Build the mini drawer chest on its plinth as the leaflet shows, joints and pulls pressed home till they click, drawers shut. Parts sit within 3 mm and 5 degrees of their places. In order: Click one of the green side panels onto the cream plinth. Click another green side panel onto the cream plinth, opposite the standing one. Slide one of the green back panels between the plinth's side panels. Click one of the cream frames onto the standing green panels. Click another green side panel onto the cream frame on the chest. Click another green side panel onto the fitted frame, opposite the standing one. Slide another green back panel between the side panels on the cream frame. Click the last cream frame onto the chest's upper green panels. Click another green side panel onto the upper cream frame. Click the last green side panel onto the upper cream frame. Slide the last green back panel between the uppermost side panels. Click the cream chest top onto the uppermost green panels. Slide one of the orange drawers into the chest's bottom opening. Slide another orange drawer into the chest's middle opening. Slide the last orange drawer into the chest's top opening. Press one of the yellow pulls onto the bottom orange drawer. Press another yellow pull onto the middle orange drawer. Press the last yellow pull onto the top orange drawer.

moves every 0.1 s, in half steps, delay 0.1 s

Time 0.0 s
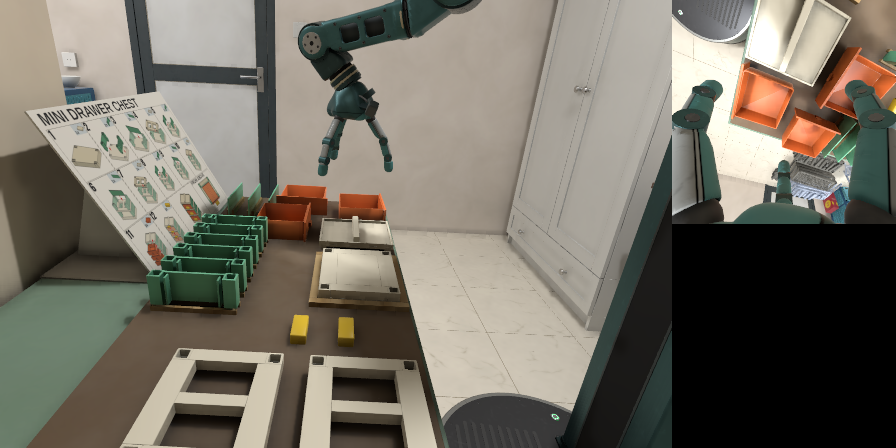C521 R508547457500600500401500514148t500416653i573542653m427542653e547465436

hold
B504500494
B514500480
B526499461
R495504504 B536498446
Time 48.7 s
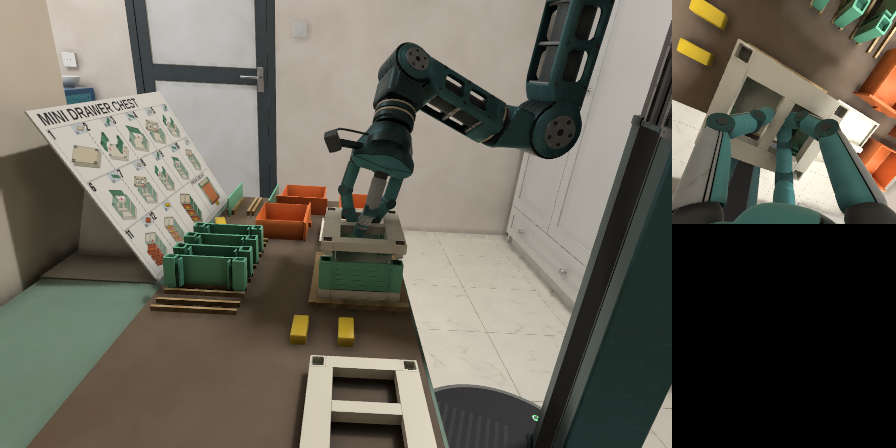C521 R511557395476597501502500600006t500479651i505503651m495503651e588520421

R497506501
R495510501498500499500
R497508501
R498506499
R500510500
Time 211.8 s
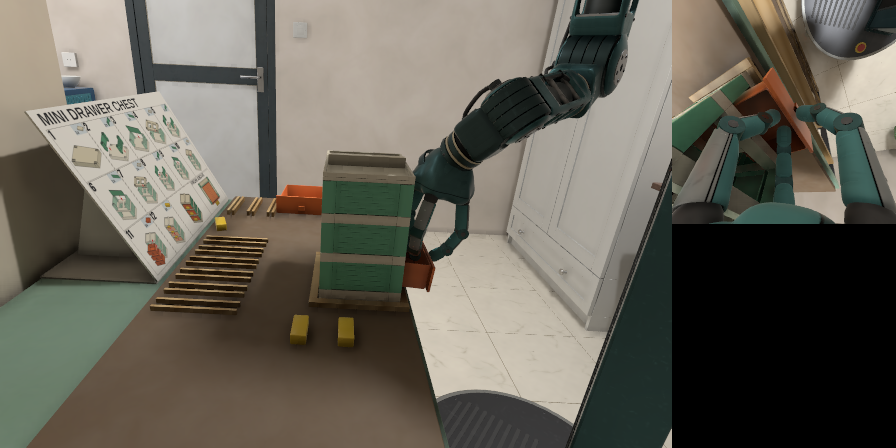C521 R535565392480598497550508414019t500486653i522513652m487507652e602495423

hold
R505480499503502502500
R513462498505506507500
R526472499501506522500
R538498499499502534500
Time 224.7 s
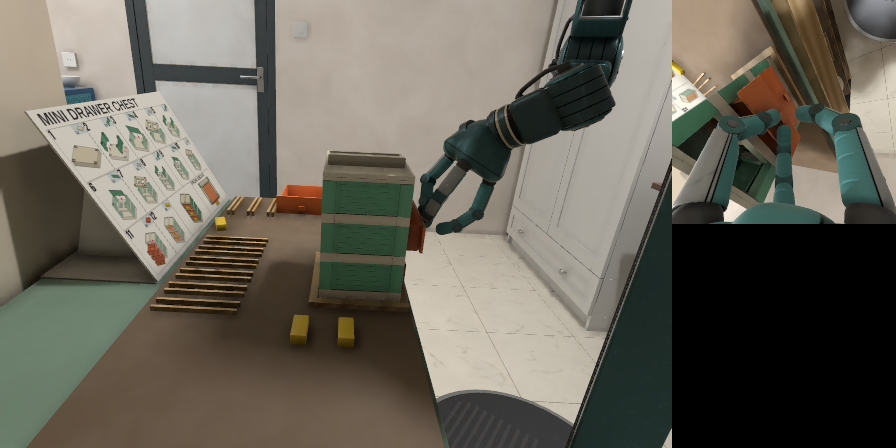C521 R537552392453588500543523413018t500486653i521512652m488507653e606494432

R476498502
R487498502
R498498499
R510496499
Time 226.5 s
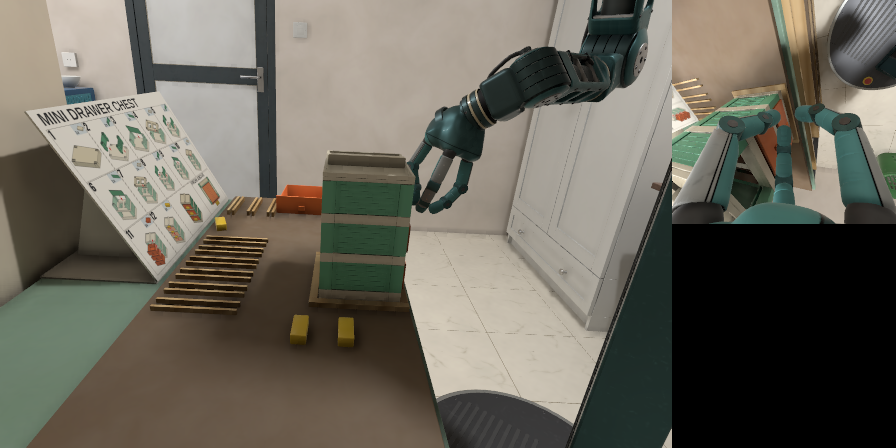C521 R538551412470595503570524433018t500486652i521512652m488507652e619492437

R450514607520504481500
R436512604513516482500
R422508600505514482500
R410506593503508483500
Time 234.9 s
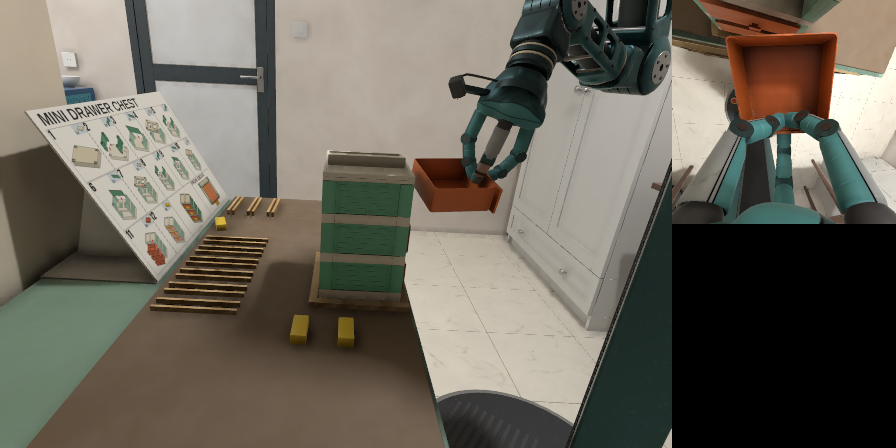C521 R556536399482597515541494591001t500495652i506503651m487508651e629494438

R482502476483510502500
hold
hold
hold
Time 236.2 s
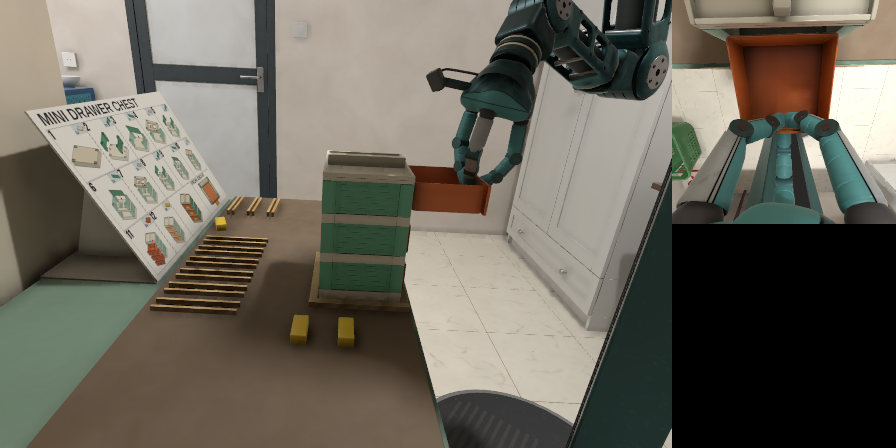C521 R551535391484599501553508585001t500495652i506503651m487508651e626496434

R456500500
R447500500
R445500499
R453502498
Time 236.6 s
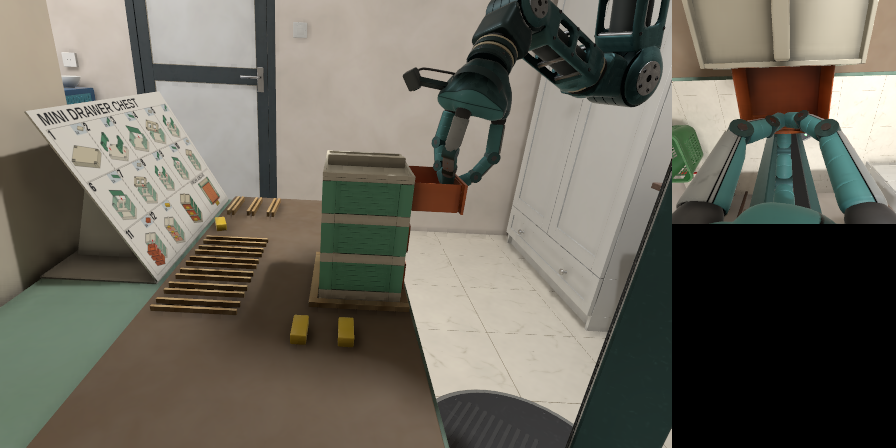C521 R541536392485599501553508584001t500495652i506503651m487508651e619499429

R472500500
hold
hold
hold
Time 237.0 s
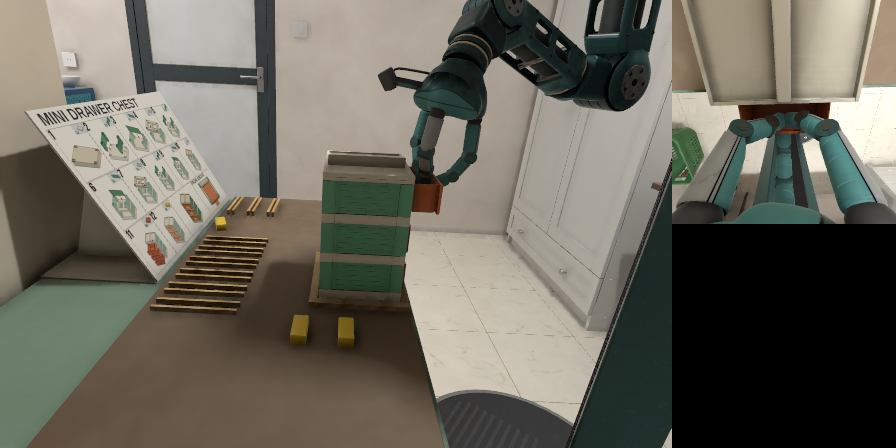C521 R535536392485599501553508584001t500495652i506503651m487508651e613500426

hold
Rt500508494i487493491m512493492
Rt500491501i506504501m493504499
R500500500
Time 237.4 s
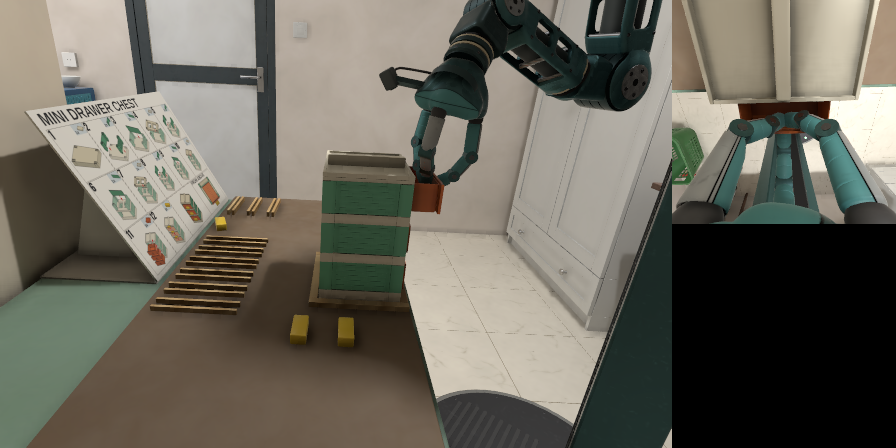C521 R535536392484599501553508584002t500495652i506503651m487508651e613500426

Rm493504499
Rm493504500
Rm497501502
Rm500500502
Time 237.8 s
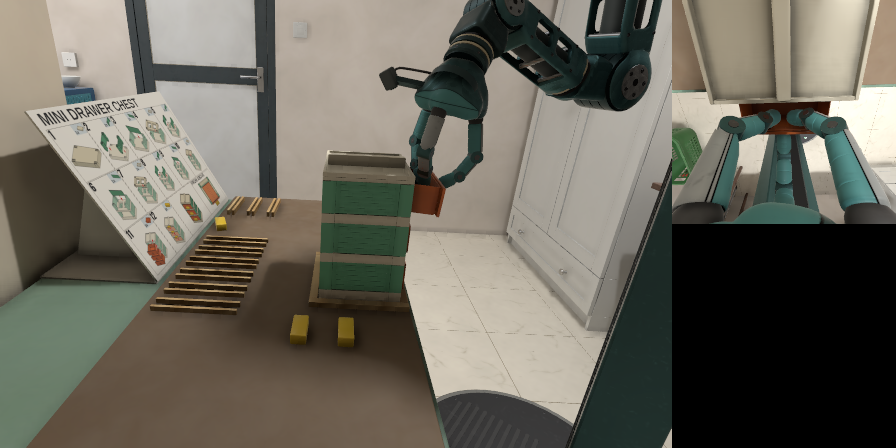C521 R535536392484599501553508584018t500486653i512507652m479512650e613500426

Rm502499502
hold
hold
hold
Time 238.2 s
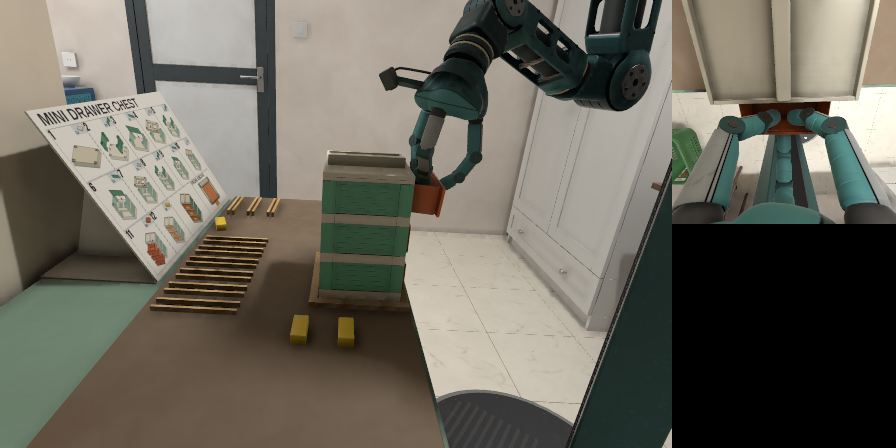C521 R535536392484599501553508584018t500486653i512507652m479512652e613500426

R504480500500496504500
R511462502500494512500
R520472502500496521500
R530494501498498527500
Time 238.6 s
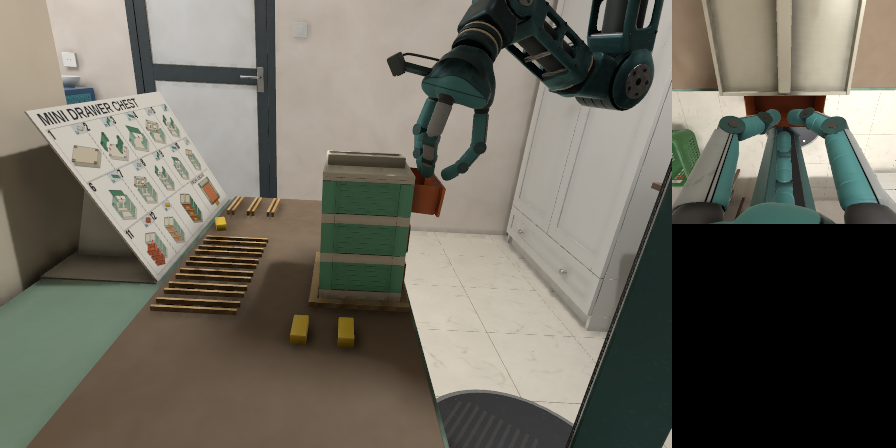C521 R536531392478598500550511586018t500486653i512507652m479512652e615500426

R531504502499500530500
R530506501499500530500
R525518501499500525500
R515530502501500519500
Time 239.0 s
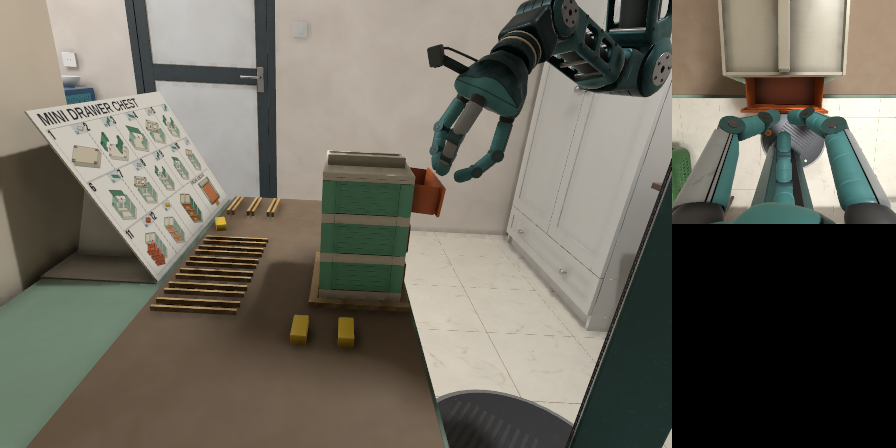C521 R542532392459591500547521586018t500486653i512507652m479512652e629495437

R491530499
R469522498500500504500
R457510498
R459504499
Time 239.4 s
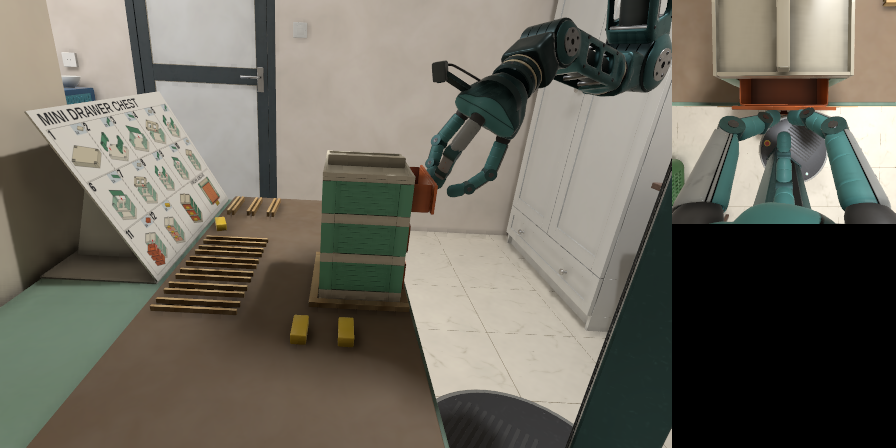C521 R540537392453588501546524586018t500486653i512507652m479512652e631493441

R466500499
R474500501
hold
R499500502
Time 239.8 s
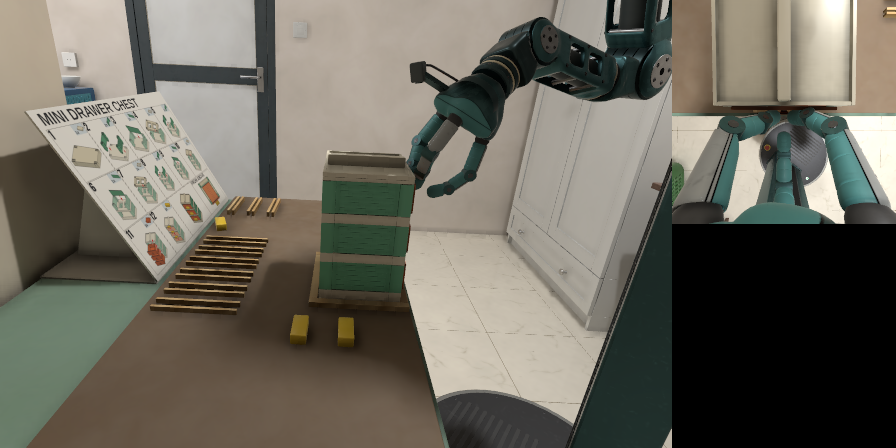C521 R532537392453588501546524586018t500486653i512507652m479512652e628496434

R512496500
R519494499
R516496500
hold
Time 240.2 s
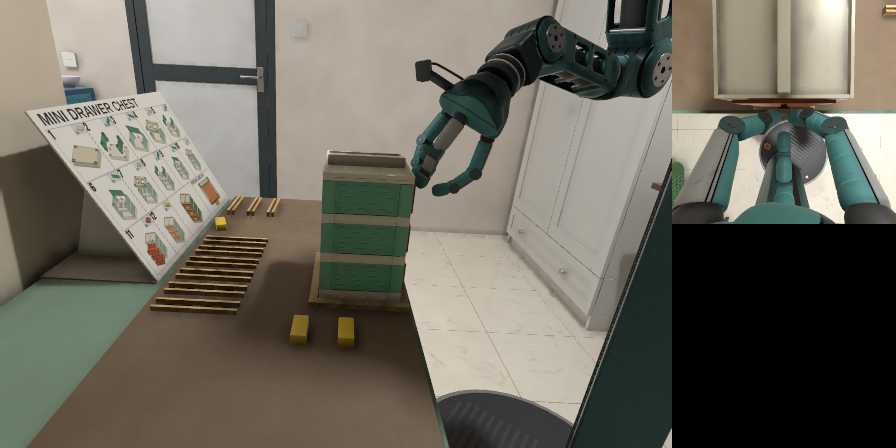C521 R534536392453588501546524586018t500486653i512507652m479512652e629495436

hold
hold
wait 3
R511506481512484500500
R521514459526468503500
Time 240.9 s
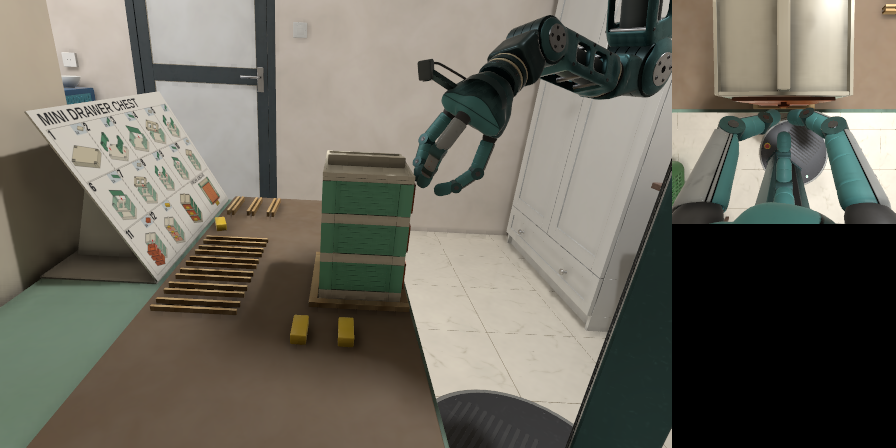C521 R535536392453588501546524586018t500486653i512507652m479512652e629495436

R525524436542450508500
R522530421553436512500
R506542413560426511500
R482552411562422505500
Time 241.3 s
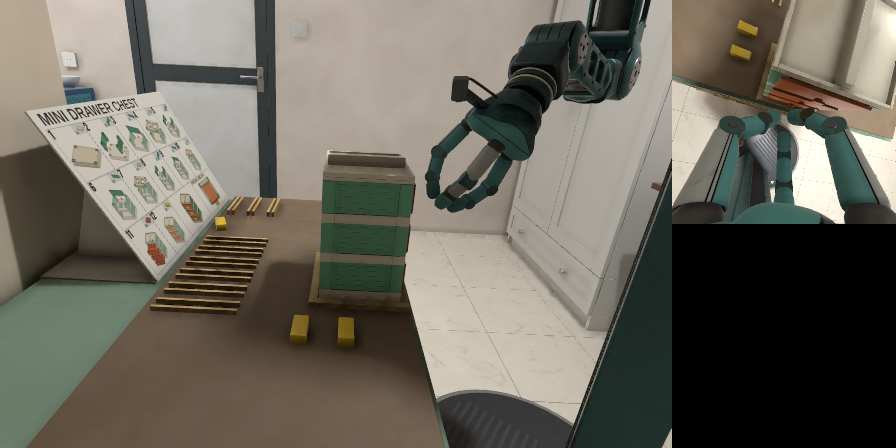C521 R539541380447584508513498599018t500486653i512507652m479512652e617497440

R455558410555418492500
R438558411547418478500
R433548424543416469500
R437538441541414468500
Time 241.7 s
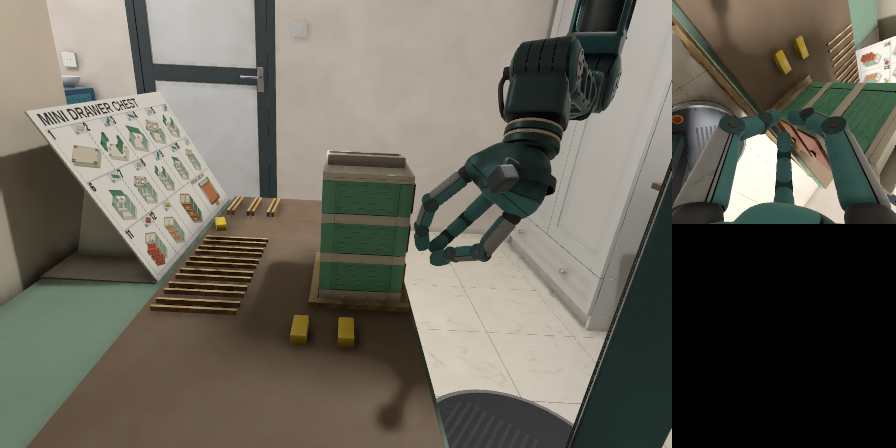C521 R531553362444582510457461581018t500486653i512507652m479512652e599501420

R433540468539414476500
R431546495536418489500
R443544511528430495500
R464534514518448497500
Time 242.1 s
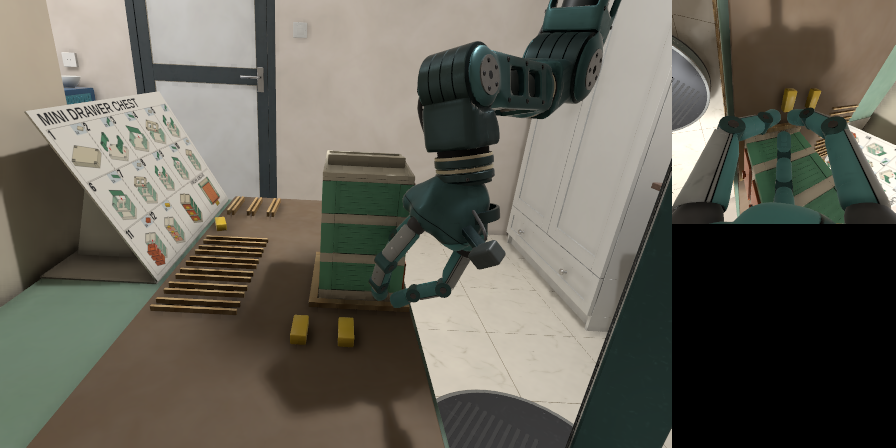C521 R517562354454589504415455527018t500486653i512507652m479512652e577496401

R482520511510472499500
hold
R500500500500498500500
R503498499500500500500
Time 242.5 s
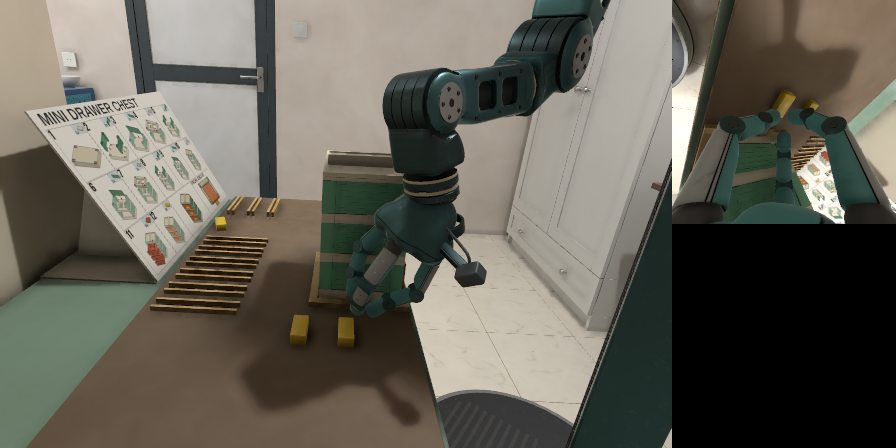C521 R512567356455589501411455502018t500486653i512507652m479512652e571493397

R502500501
R500502500
R500510500e500510500
R500522500e500524500
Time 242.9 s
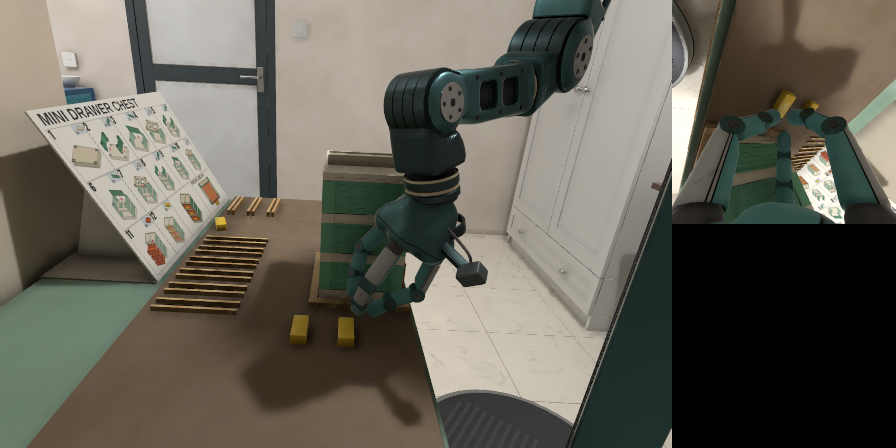C521 R512567356455589501411455501018t500486653i512507652m479512652e571493397

R500532500e500534500
R500528500e500530500
R500516500e500518500
hold
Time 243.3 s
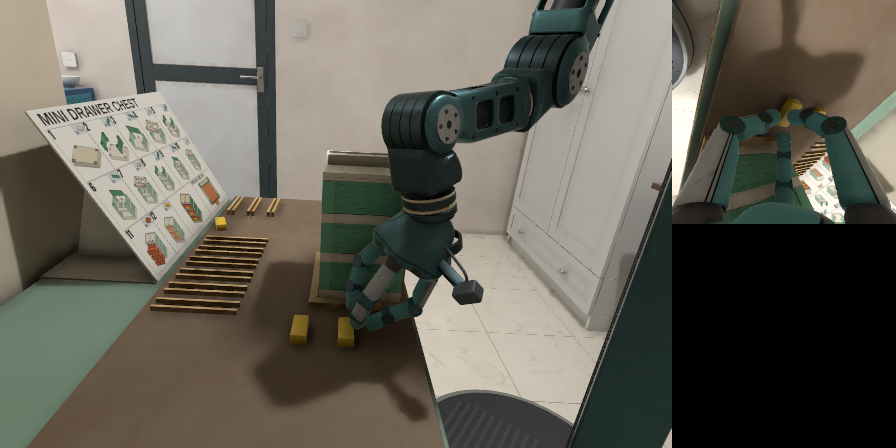C521 R512573356455589501411455501018t500486653i512507652m479512652e571499397

hold
hold
hold
Rt500508498i508505500m492504500
Rt500524486i507504499m490506500
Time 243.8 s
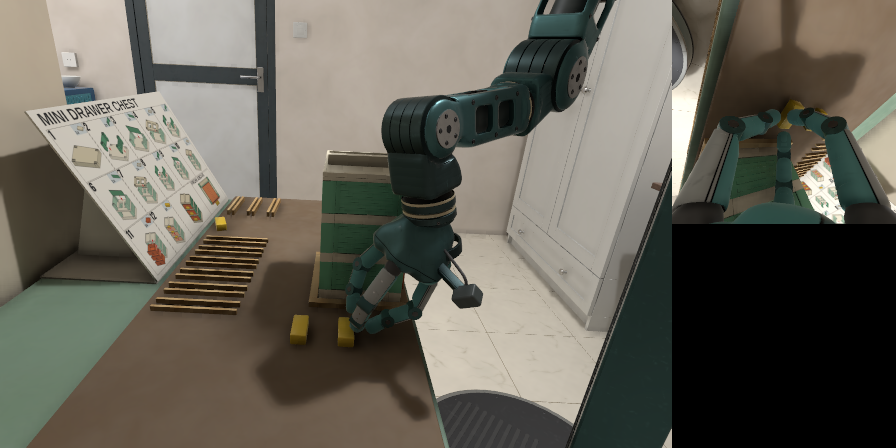C521 R512573356455589501411455501018t500486653i512507652m479512652e571499397

Rt500524485i507504499m490506500
Rt500518487i509505500m493504500
Ri510506501
Rt500503497i511506501
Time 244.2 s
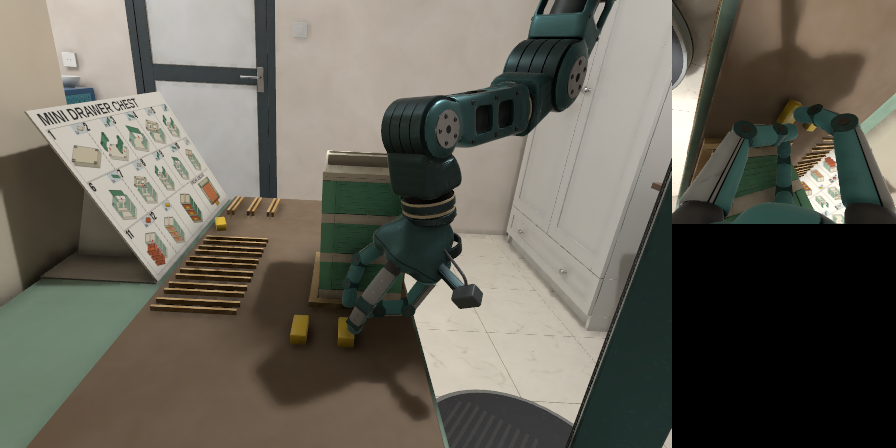C521 R512573356455589501411455501031t500511638i521512652m469518652e571499397

Rt500501497i509505500
hold
Rt500500498i503502500
hold
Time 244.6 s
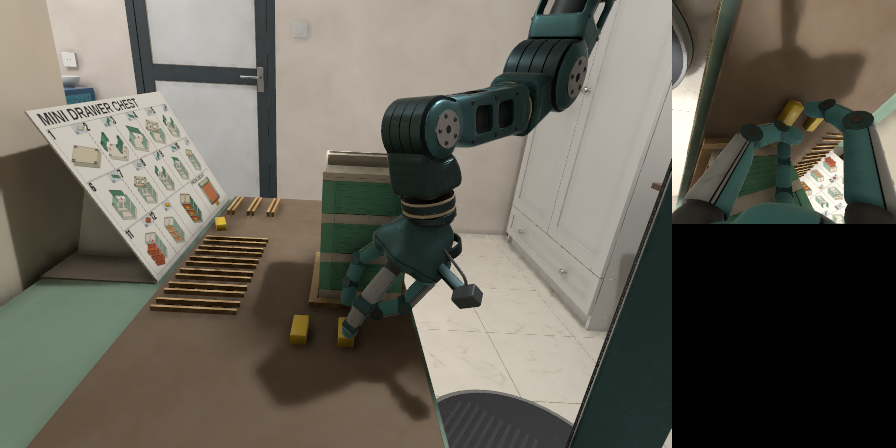C521 R512573356455589501411455501044t500515634i532518652m467519652e571499397

Rt500500498
Rt500500497
Rt500501497
R499508502t500501496
R499518502t500502496
R497526501
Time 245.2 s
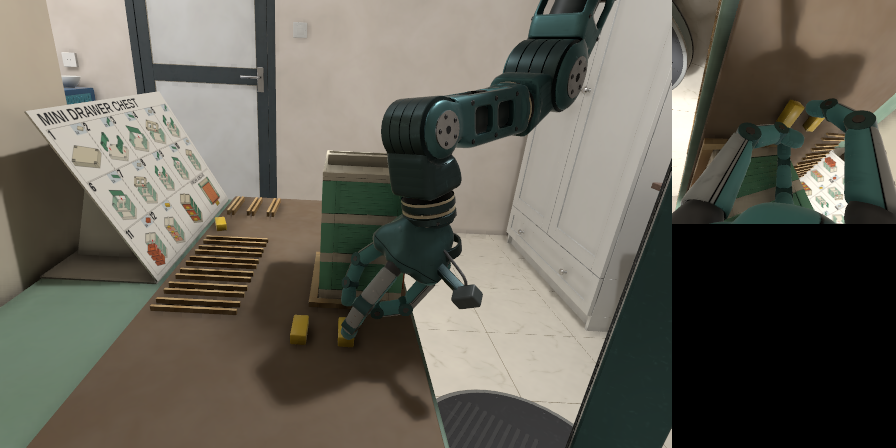C521 R512574356455589501411455501045t500516629i533519652m467519652e571499397

R498528499
R500520500
Rt500500501
hold
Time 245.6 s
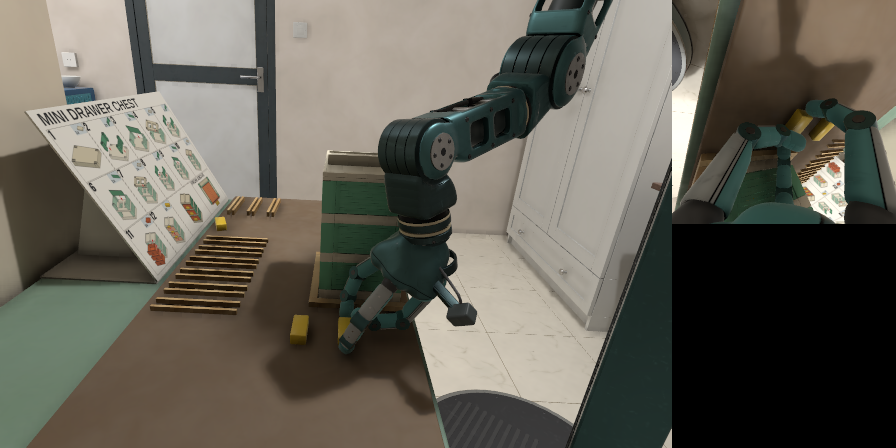C521 R512579356455589501411455502046t500517626i533519652m467519652e570498396

Rt500499502
Rt500499502i491495500m510494500
Rt500500501m509495501
Rt500501497i490494500m509495500
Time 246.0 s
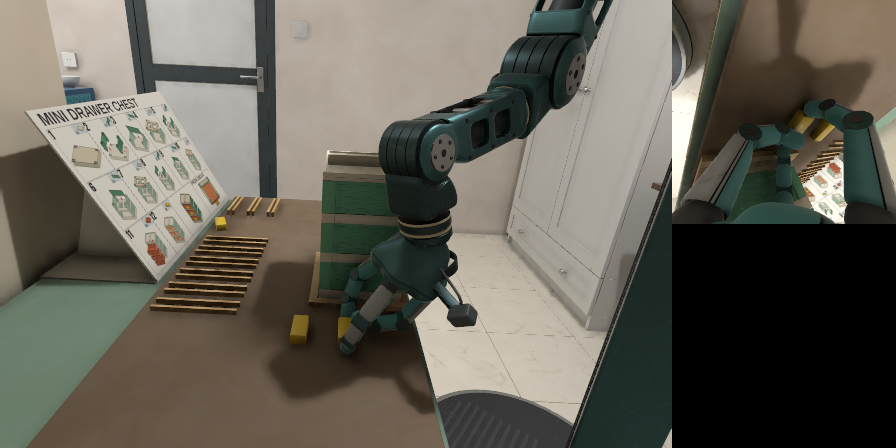C521 R512579356455589501411455502040t500516629i530517653m470517653e570498396

R500502500i490494500m510494500
Ri490494499m511493498
Rt500500499i488493498
Ri485491495
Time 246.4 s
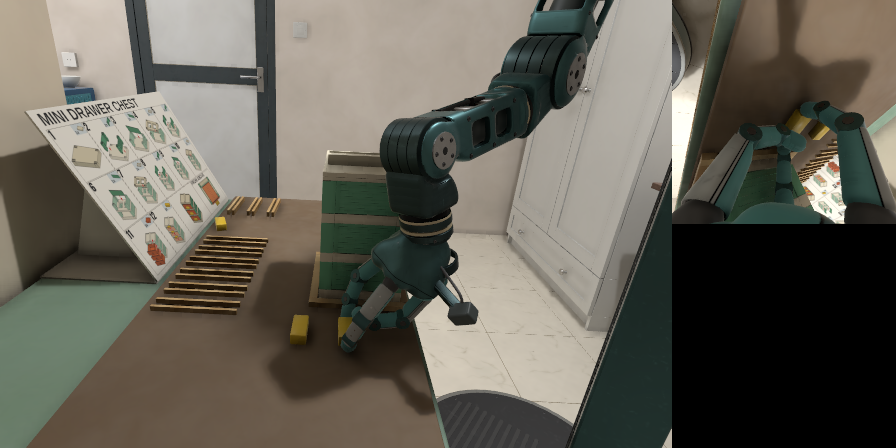C521 R512578356454589501411454502038t500518626i527516655m471517655e570499396

Ri484491494
hold
hold
R503488502502502501500t500499501
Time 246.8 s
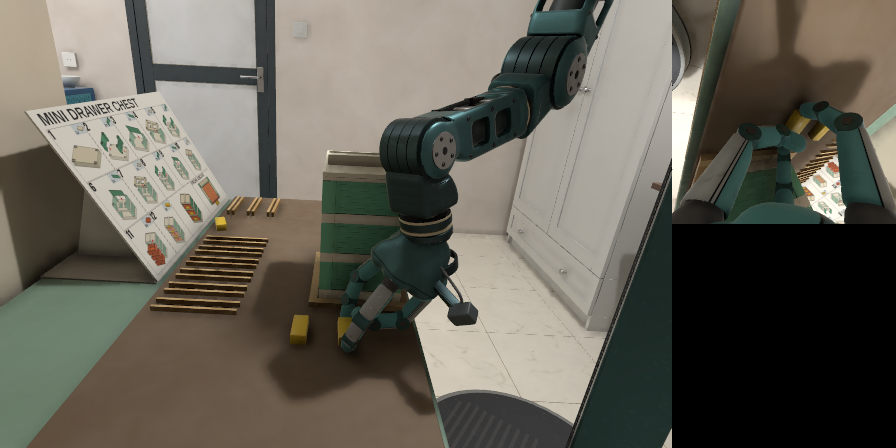C521 R512578356454589500411454502038t500518625i526515654m471517655e570499396

R512474500501502505500
R543476490497500521500
R581490487491498536500
R610496496477490535500
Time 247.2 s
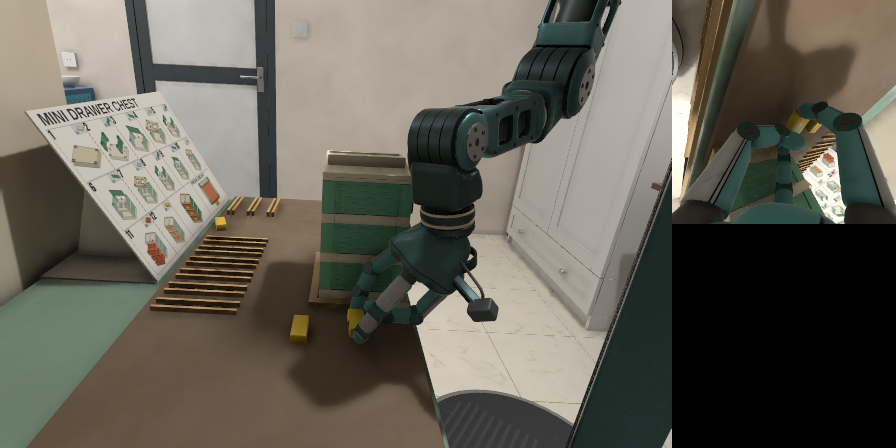C521 R517575354446584500416446503037t500517626i525515654m470517655e576502399

R615492513465482524500
R601482544466486511500
R578472573474496501500
R545470595489510496500
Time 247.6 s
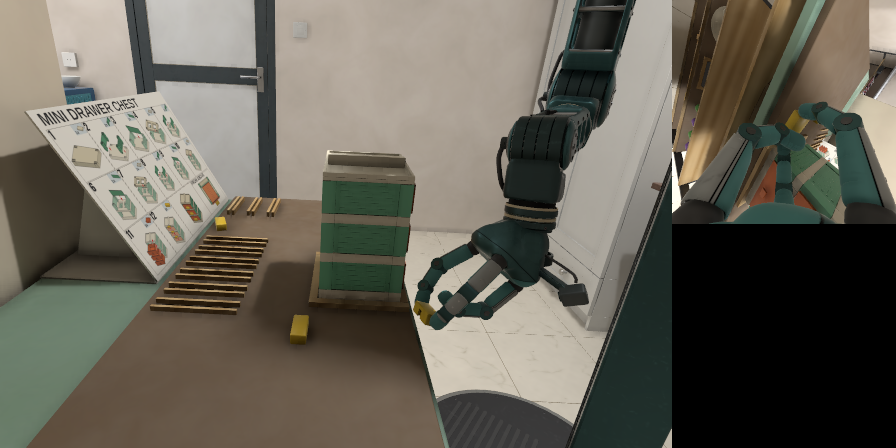C521 R539571359435573479425435509037t500516626i525514654m470517655e600508422

R518472605504520493500
R497474606512520486500
R482476600515512478500
R473482584507502472500
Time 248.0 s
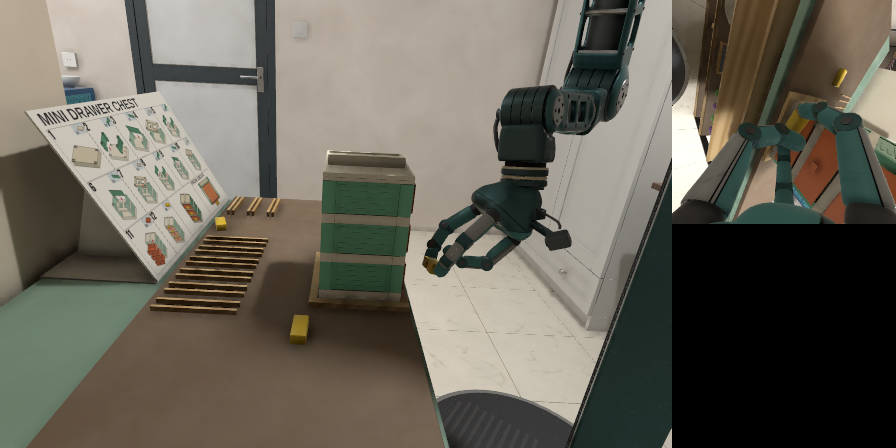C521 R543565381439578488421441516037t500517626i525514654m470517655e613506434

R471488562498496471500
R475504539494494478500
R479516520495494488500
R488514509
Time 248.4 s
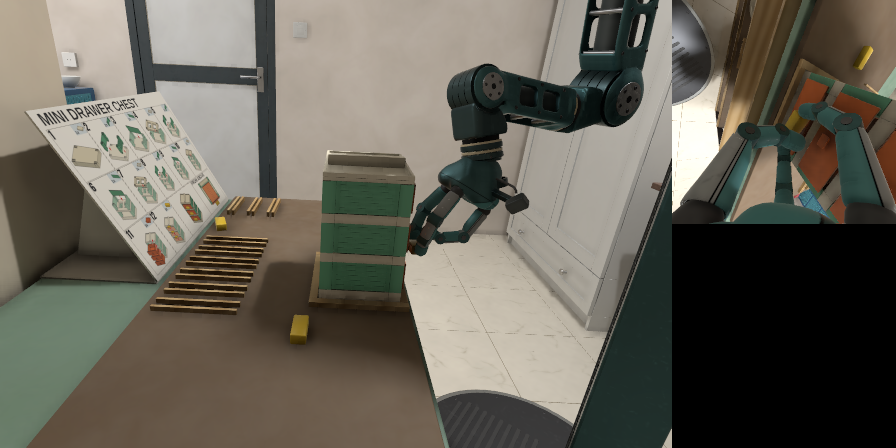C521 R539565392454587484412455514037t500517626i525514654m470517655e613507426

R496506502498500499500
hold
hold
hold
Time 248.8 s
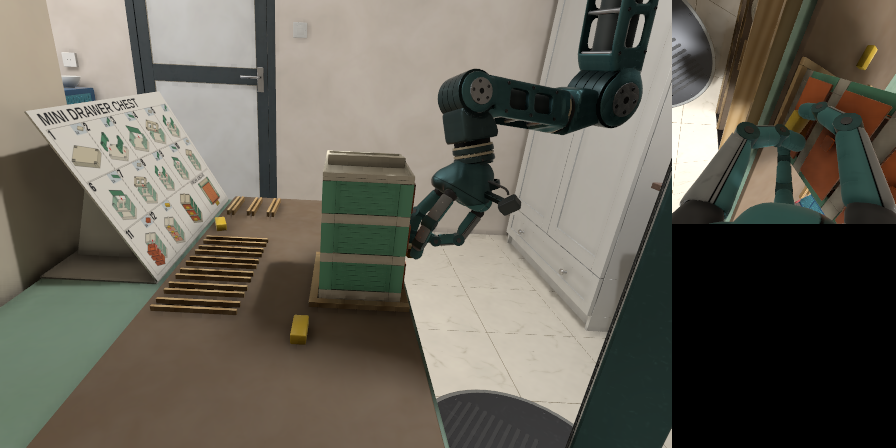C521 R538566393454587483411456514037t500517626i525514654m470517655e611507425

hold
hold
hold
R498500496498504499500
R492498493496506500500
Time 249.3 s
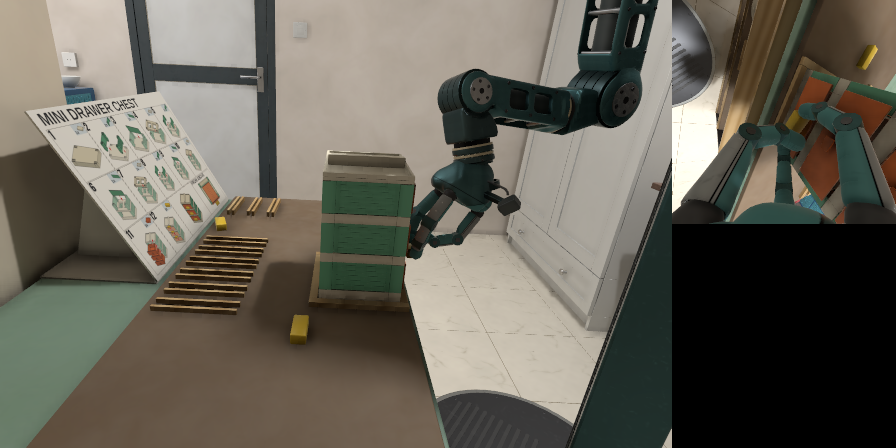C521 R537566393454587483411456514037t500517626i525514654m470517655e611507425

hold
R497500498497502501500
R496502500
R494504499
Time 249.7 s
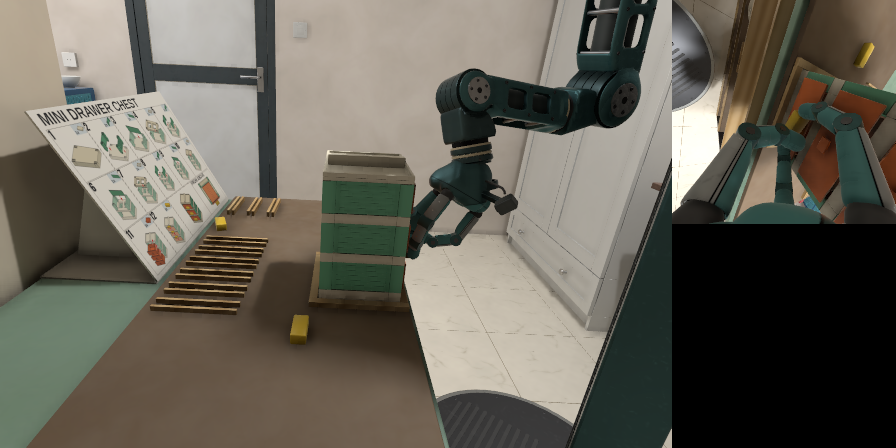C521 R536566392454587483412457518037t500517626i525514654m470517655e610507425

R496506500
R498508499
R499506497
R500504493503500499500
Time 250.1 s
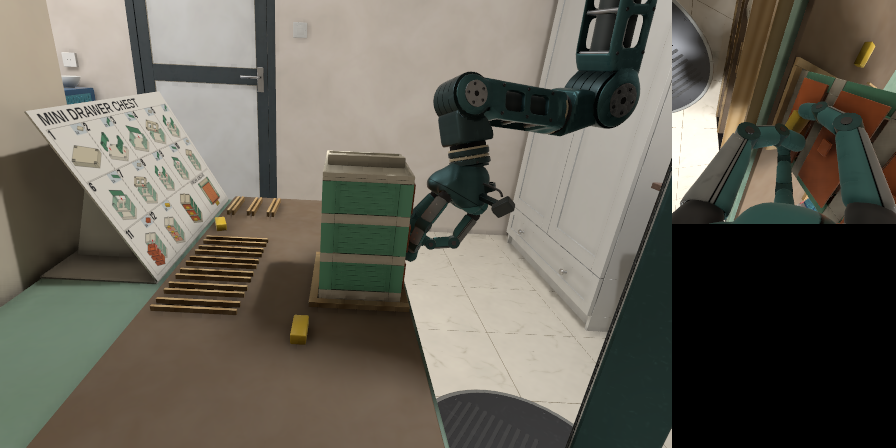C521 R536567392454587482412457518037t500517626i525514654m470517655e610507424

R498502492512500500500
R500504493521500500500
R499504495525500501500
R500504496525498501500
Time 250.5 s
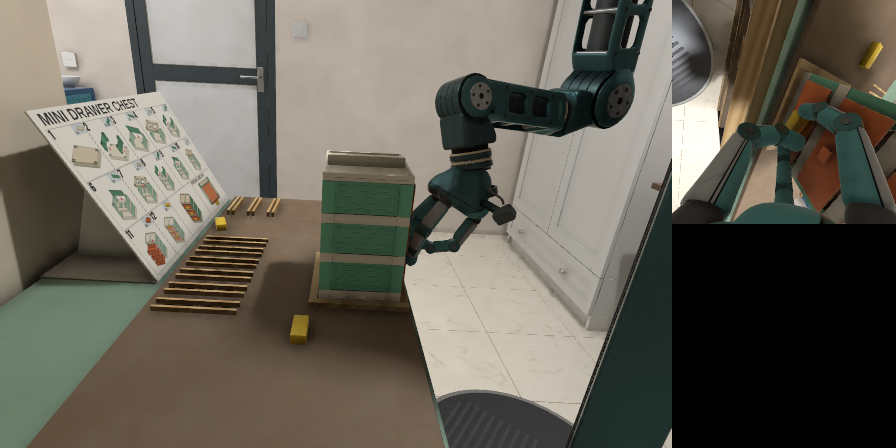C521 R536568391454588488412456516037t500516626i525514654m470517655e607507425

R501504498519498499500
R501504498512500500500
R500502500
hold
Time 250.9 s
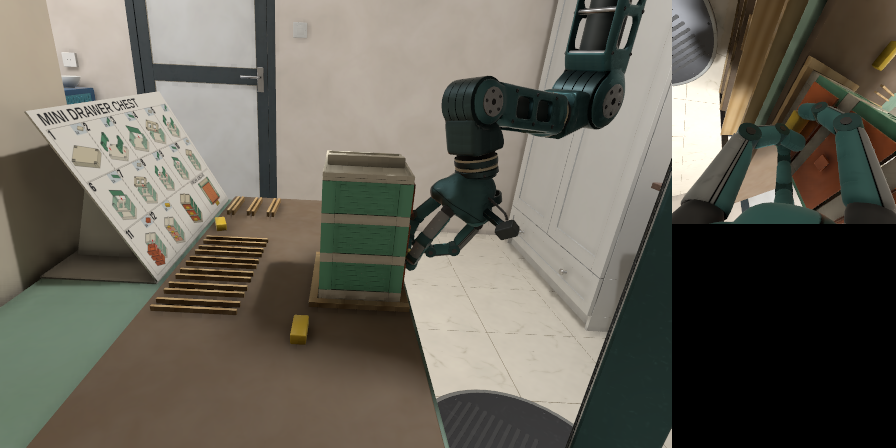C521 R536569390454589502412454508037t500517626i525514654m470518655e604508424

hold
hold
hold
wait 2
R500506500
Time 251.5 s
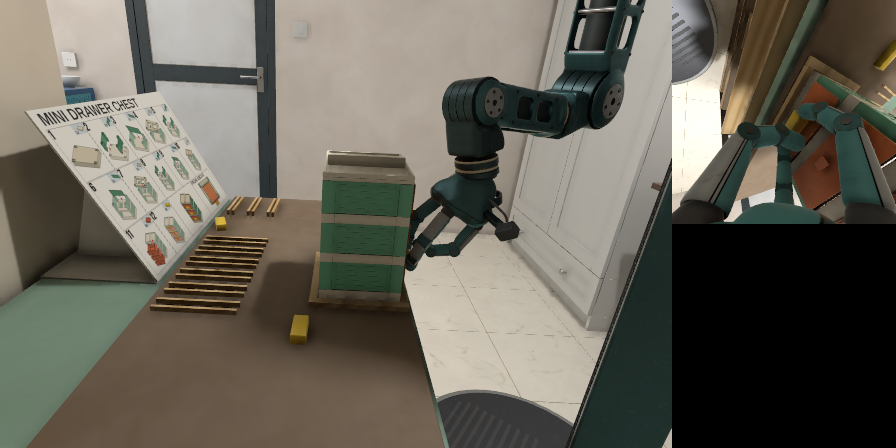C521 R536569390454589502412454508037t500517626i525514654m470518655e604508424

R500510500
R500514500
R500514500
hold
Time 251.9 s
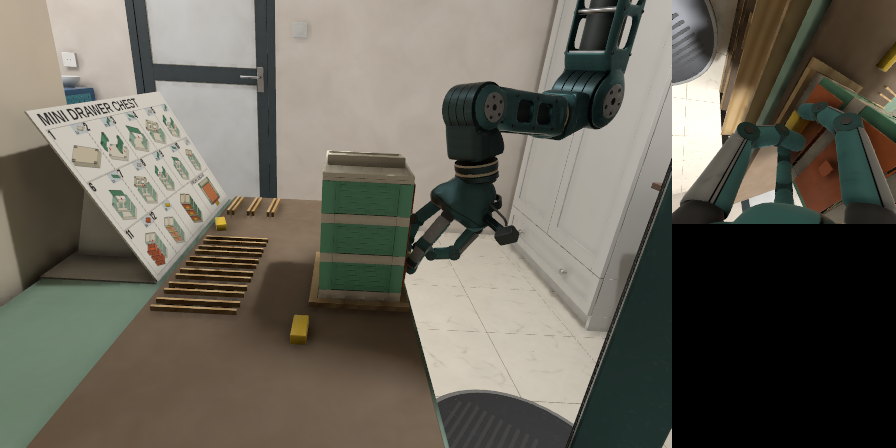C521 R536570390454589502412454508037t500516626i525514654m470518655e604508424

hold
R499502502
R499496502
R499494502
